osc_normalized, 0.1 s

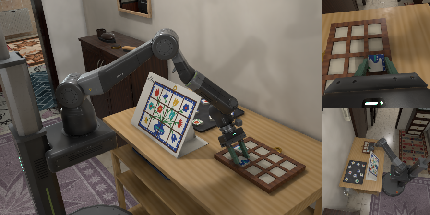R 558 -490 41, 0 -62 -79, -100 0 0, 49. Base. Camera -316 -1230 854, 49 75 -45, 82 -57 -6

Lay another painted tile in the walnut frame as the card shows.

[0.000, 0.000, 0.000, 0.000, 0.000, 0.000, -0.16, 0.000, 0.000, 0.000]
